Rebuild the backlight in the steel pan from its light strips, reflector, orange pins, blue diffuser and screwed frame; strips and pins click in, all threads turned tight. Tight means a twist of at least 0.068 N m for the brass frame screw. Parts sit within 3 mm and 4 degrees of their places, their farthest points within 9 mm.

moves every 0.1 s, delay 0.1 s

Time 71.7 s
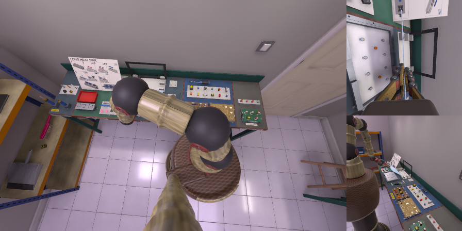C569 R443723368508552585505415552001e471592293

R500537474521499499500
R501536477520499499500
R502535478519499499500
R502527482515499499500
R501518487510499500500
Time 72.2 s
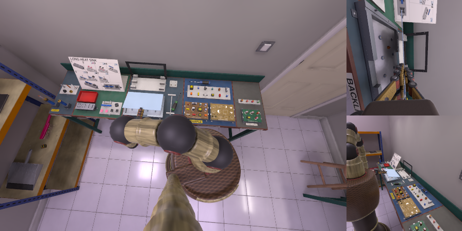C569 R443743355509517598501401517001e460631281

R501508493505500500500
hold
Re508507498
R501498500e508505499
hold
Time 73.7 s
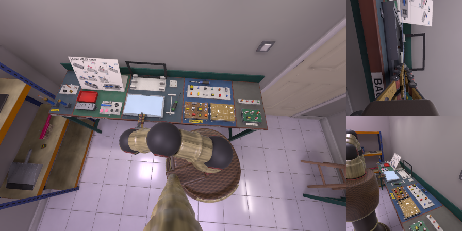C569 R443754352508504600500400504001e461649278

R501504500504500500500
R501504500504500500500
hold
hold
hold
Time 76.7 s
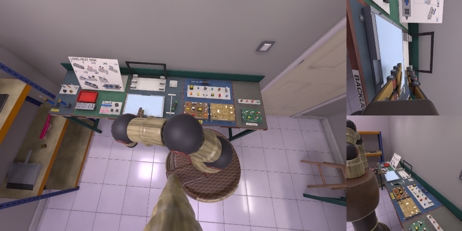C569 R443736360507541591504409540021e470603290

R503467541477500501500
R504469543477500501500
R503472545477501501500
R504475546479501502500
R503477547481500502500
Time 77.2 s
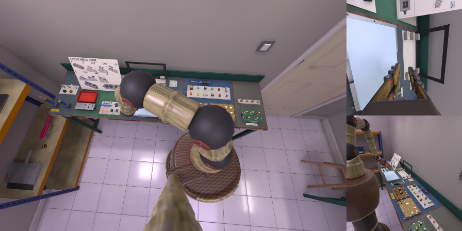C569 R445721384506575565506434575024e485576309

R504481545482500501500
R504483543484500501500
R504485541486500501500
R504484540486500501500
R504484541485500501500
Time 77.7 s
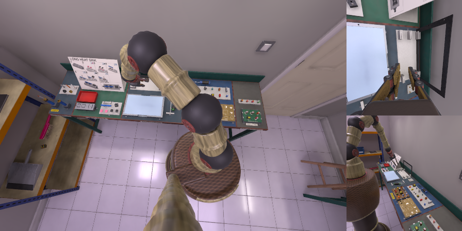C569 R447712407504592539508461592024e491568329

R504483545484499502500
R503482547484499502500
R503481549485499502500
R503482548488499501500
R504482547494500501500
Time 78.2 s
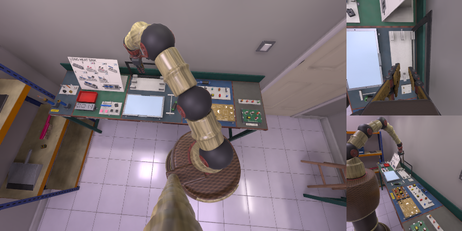C569 R448704432501599511508489599024e496584348

R504487540
R504496529
R504504516501500500500
R503503506
hold
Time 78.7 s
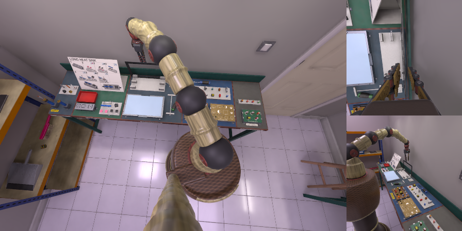C569 R450702449501600506509494599024e497597355

R501498499
hold
hold
R502498499
hold
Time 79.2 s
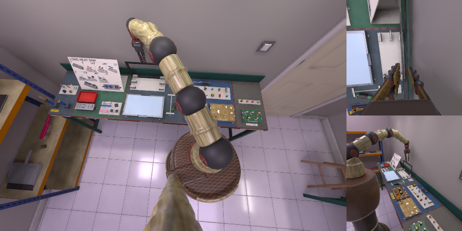C569 R450702449501600507509493599024e497597355

hold
R502498497
hold
hold
hold
R503498488500500500483
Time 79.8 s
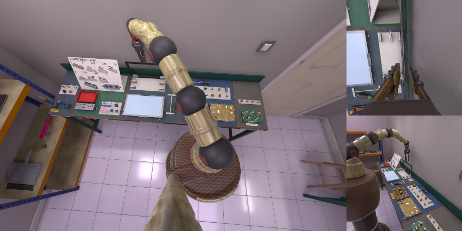C569 R450702449501600507509493599024e497597355

R505499474
R506498460
R506499452
R506503448
R507509449
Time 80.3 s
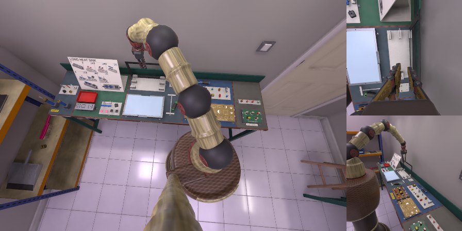C569 R452703429501600508509492599011e498578345

R506516451498500500500
R506520453
R506524454497500500500
R505526455
R506528456498500500500
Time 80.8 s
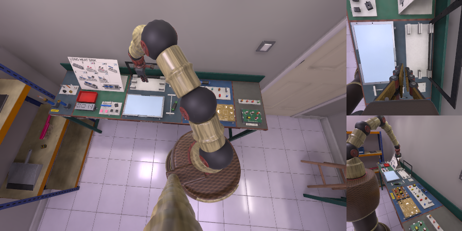C569 R454715404501600506509494599004e496571337

R506528457498500500500
R506528458498500501500
R506530458497500501500
R505530457
R505528459498500500500
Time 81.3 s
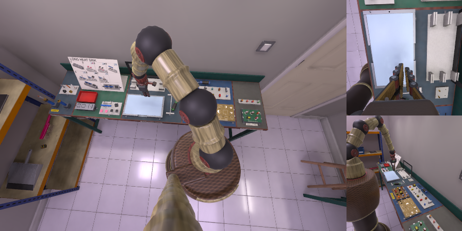C569 R456732381500600502509498600004e491574334

R504526466
R504525475
R503524486
R502523494499500500500
R501518499
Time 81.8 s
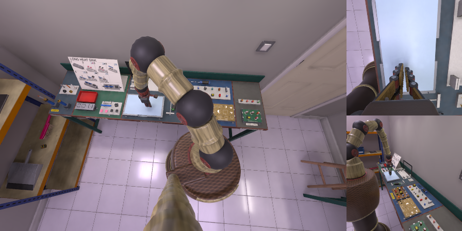C569 R457747370501600501509499600004e486582335

R501513499
R502508499
R502506499
R501502498
R501500498
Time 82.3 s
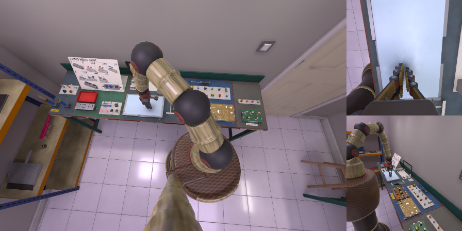C569 R457752370500600500509500600004e485586336

R501500497
hold
hold
hold
R501499498500500500497
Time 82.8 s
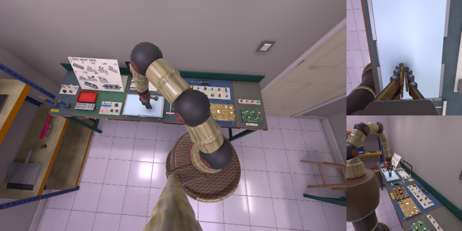C569 R457752369500600501509499600001e484586336

Re496501506
R501499499500500501506
hold
R502499499500500500500
hold
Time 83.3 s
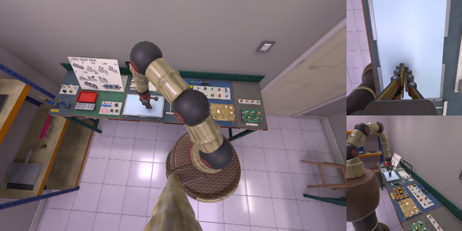C569 R457752369500600500509500600000e484586336

R501499500
hold
hold
R501496500
R501492500
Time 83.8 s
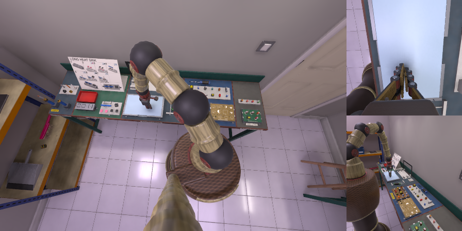C569 R457752369500600500509500600001e484586336

R501483502
R500475506500500500520
R498469519501500500500
R497468532
R495469541501500500500
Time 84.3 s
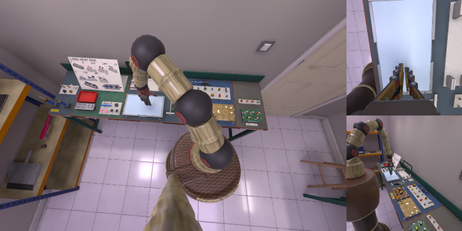C569 R456739377500600501509499600004e488578336

R495471543501500500500
R495471543502500500500
R494469543
R495470542502500500500
R495470542
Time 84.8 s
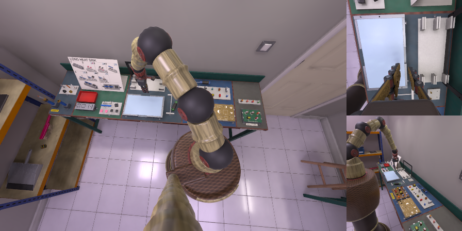C569 R453724401500600504509496600024e493576339

R495470543502500500500
R495470544
R495471543502500500500
R495471543
R496472543502500500500
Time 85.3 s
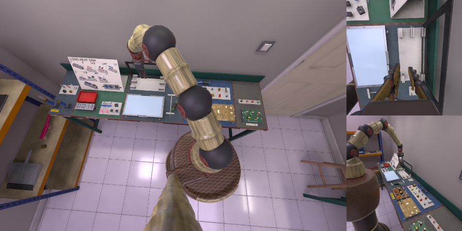C569 R449709424500600506509494599024e496580345

R499474544
R501478544
R503484542
R504495532
R503503520
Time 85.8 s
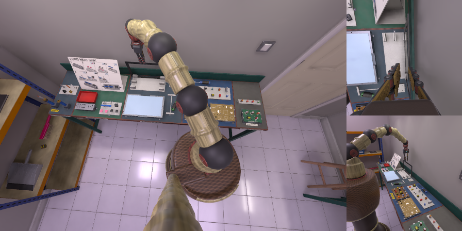C569 R450700447501600506509494599024e497595354

R502504507
R502500500
hold
hold
R502508499501500500492
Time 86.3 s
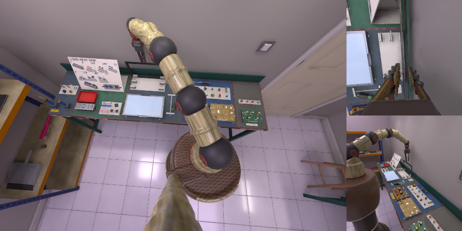C569 R450701449500600507509493599024e497597355

R503517499
R503519498
R502513499
R502506499500500500482
R502500498
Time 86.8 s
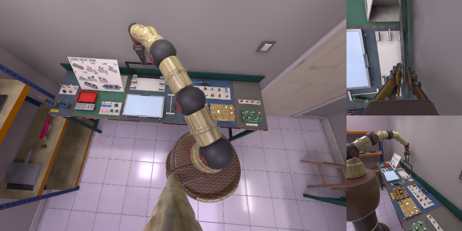C569 R450710449501600507509493599012e496602356

hold
hold
hold
hold
hold
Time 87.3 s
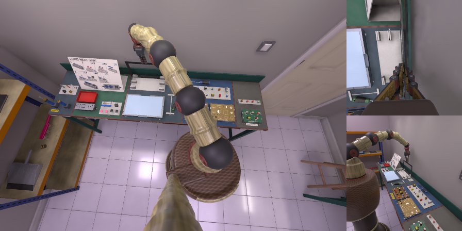C569 R450710449501600507508493599003e496602356

R502496498
R501487495
R501477490
R500470482503500500500
R500472474505500500500
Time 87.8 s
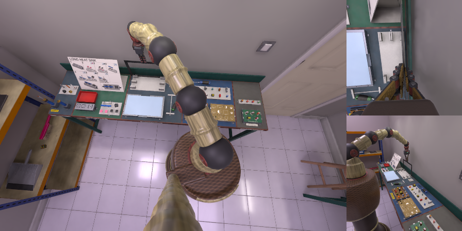C569 R450703445501600509508491599003e497592352

R499480465508500499500
R499489457511500499500
R498495450514500498500e492459466
R498495447515500498500e491463463
R497498449515500498500
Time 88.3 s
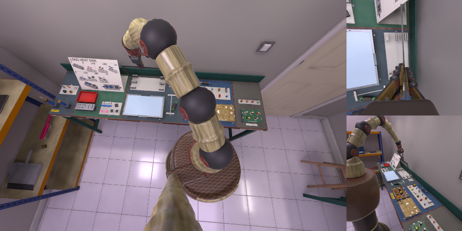C569 R448698423502595532508468594003e495566333

R499506452514501498500
R499509456514501499500
R499511458514500499500
R499512458514500499500
R499514455516500499500
